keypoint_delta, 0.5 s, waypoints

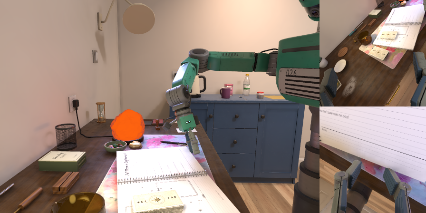R 129 316 798, 28 92 -28, -11 32 94, 42. L 239 55 206, -72 44 54, 67 21 71, 116. Base. Camera 351, 0 18 98, 100 0 0

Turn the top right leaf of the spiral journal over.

R528469496451511495440509504 L500500500 B500500500
